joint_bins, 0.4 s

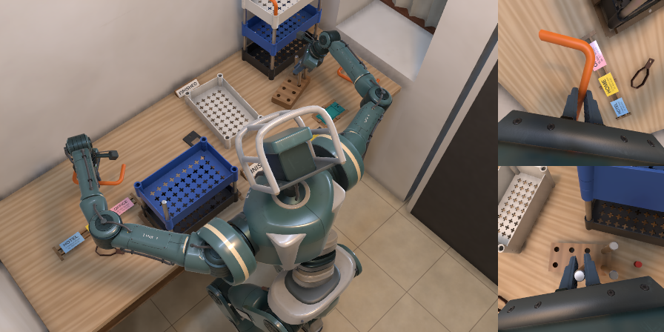R joints 50 73 -40 67 96 -74 -45, 514 -550 843, 42 25 -87, 52 -85 0, 13. L joints 92 38 -91 60 92 -90 -111, 591 310 852, -1 -1 -100, -73 68 0, 13. Torso joints 277. Base. Camera -396 547 2317, 40 -37 -84, -67 -74 1

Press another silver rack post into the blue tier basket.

140 122 131 169 120 111 157 0 128 128 128 128 128 128 128 0 128 128 128 128
